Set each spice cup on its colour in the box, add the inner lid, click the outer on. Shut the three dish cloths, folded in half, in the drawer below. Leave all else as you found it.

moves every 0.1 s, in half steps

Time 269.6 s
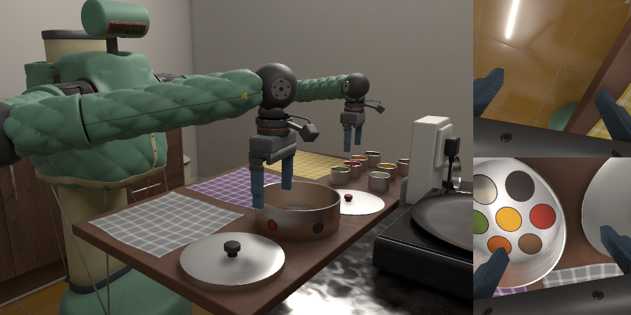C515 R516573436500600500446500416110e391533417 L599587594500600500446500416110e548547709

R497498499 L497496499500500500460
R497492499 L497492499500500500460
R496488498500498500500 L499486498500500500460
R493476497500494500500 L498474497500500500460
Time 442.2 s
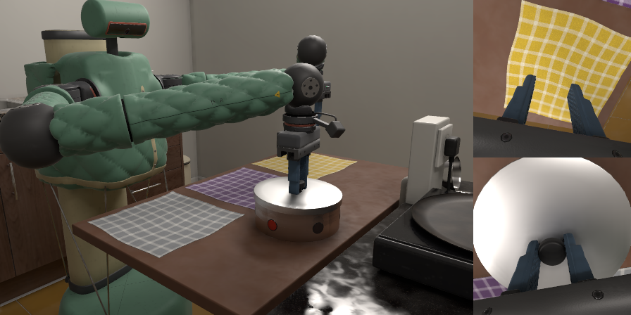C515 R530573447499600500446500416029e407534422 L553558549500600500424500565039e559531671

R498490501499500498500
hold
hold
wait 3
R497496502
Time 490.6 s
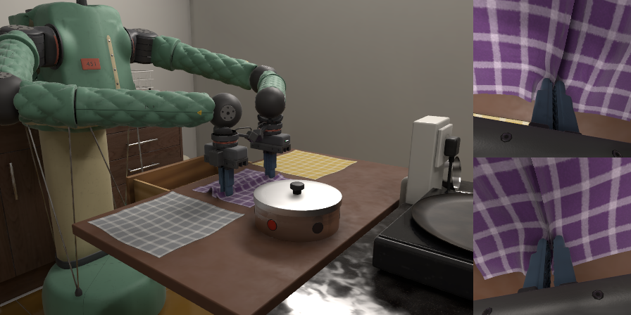C515 R491592492500600500576499435006e366523472 L521592527500600500424500565002e523529654

hold
L499504501500500500504
R497504503500502500497
R497504503500502500504
R497504503501500501504
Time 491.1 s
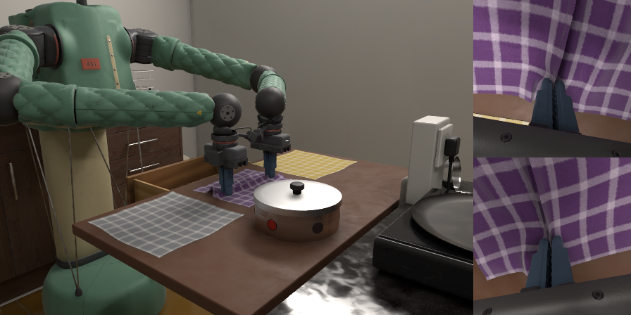C515 R491592492501600500575499434003e366523472 L521592527500600501424500565002e523529654

hold
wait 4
R496502501 L499500501
R496500501 L499498501
R497492503 L499490501
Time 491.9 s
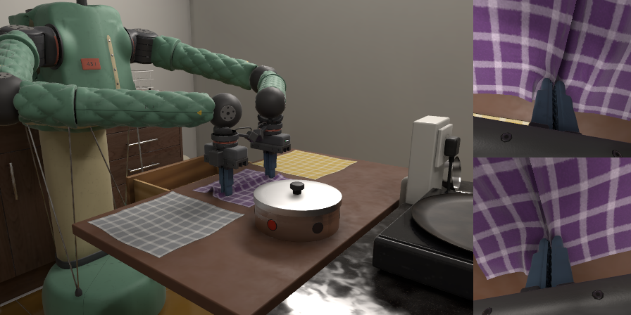C515 R491592492500600500576500435002e366523472 L521592527500600501424500565002e523529654

R497484503 L499482501499502499500
R497474500 L498474504
R497468500 L498468504
R499464501 L498466504
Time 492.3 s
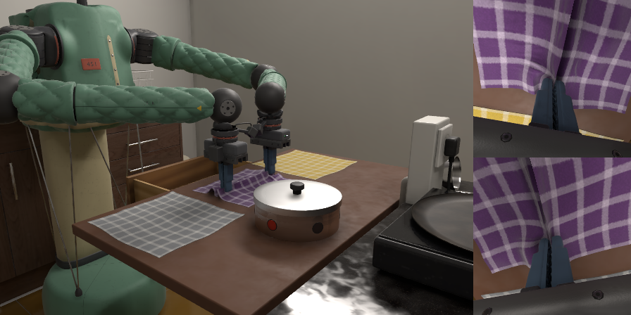C515 R490589492500600500575500434002e365522471 L521589527500600500425500566002e523527655

R499466501 L499466501
R499468501 L499468501
R497470503 L499470501
R497472503 L500472503
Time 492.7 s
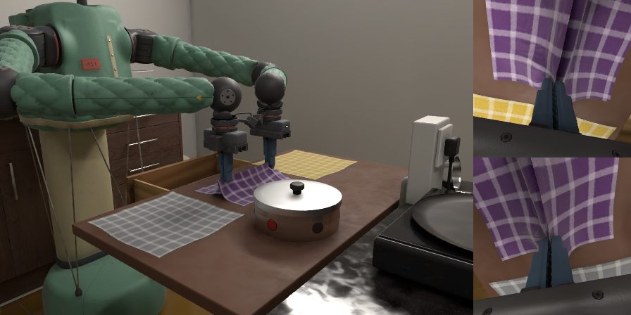C515 R490582492500600500575500434002e365519471 L521581528500600500425500566002e524525655

R499478501 L499476501
R499484501 L499482501
R499488501 L499490501
hold
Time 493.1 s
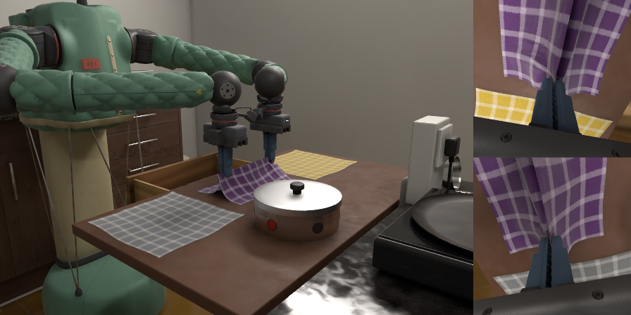C515 R490579492500600500575500434002e365518470 L521578528500600500425500566002e524523655

hold
hold
R497492500 L499492501
R497486500 L499486501
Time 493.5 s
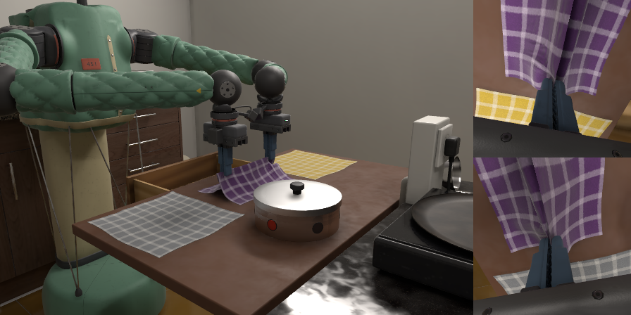C515 R490578492500600500575500434002e365518470 L521577527500600500425500566002e524523655

R499476501e511490503 L499476501
R499466501497500500500 L500466503
R499452501 L498452504e501480486
R497444503 L497444503e501478486
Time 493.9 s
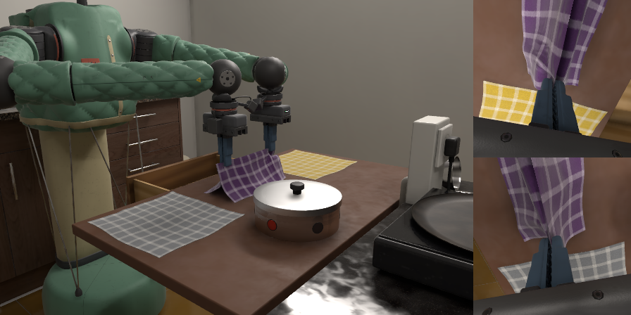C515 R490570492500600499576499434002e365514470 L521570528500600500425500566002e525520655

R497440506 L497440506e502476490
R494444511 L494444511
R489450524499500499500 L488448525499500499500
R484458536497500497500 L483458538497500497500
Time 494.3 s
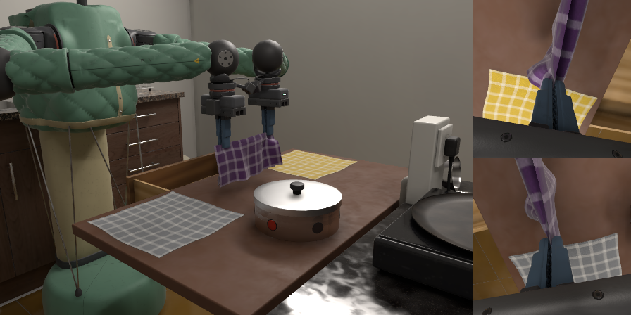C515 R489560496501600499576498434002e365509469 L520559531501600499425502566002e526515657

R477474549497500497500 L480474549497500497500
R475486553497500497500 L477486551497500497500
R477496554497500497500 L477496554497500497500
R477498554497500497500e506506503 L477498554497500497500
